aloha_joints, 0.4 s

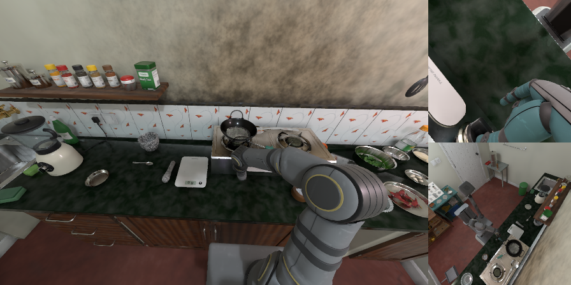R joints 37 20 56 119 -40 41 -142, 482 52 115, 81 -1 -59, -59 -12 -80, 30, tips 15 19 107, 14 85 105, 5 36 65. Torso joints 517. Base. Head 3 41. Camera 20 163 697, 75 4 -66, 5 -100 0
[0.653, 0.346, 0.969, 2.078, -0.696, 0.709, -2.473, 0.37, 0.015, 0.019, 0.107, 0.014, 0.085, 0.105, 0.005, 0.036, 0.065, 0.517, 0.000, 0.000, 0.000, 0.050, 0.721]

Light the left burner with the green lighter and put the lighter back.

[0.668, 0.339, 0.983, 2.071, -0.678, 0.714, -2.494, 0.81, 0.013, -0.013, 0.102, 0.013, 0.089, 0.104, 0.006, 0.036, 0.063, 0.517, 0.001, 0.000, 0.000, 0.052, 0.721]
